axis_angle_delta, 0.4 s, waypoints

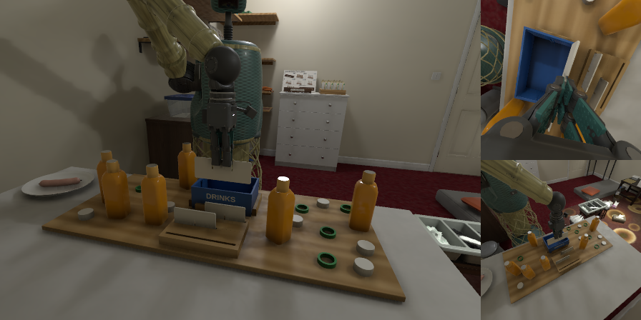R 754 -24 166, 1 0 -100, 95 -30 1, 2. Camera 1374 -22 373, -95 7 -32, 7 100 3

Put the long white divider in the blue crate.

position: -4.2 1.3 -1.2; rotation: 0.05 1.00 0.07 0.5; gripper: 0.0
